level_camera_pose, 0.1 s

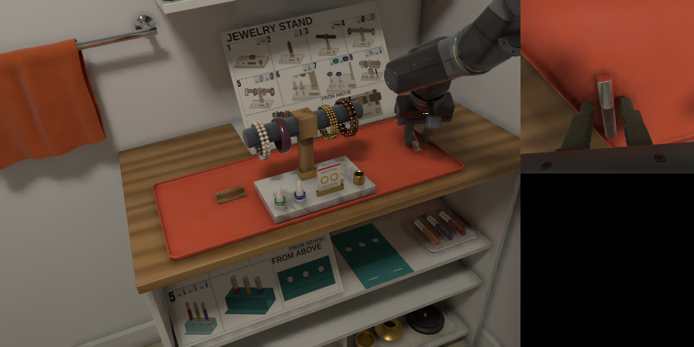R 302 540 879, 2 95 32, -100 0 5, 29. Base. Camera 569, -6 56 83, 99 11 0
R575635470502595532400500505029 B500500500

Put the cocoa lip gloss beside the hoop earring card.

R575637471502595532400500505029
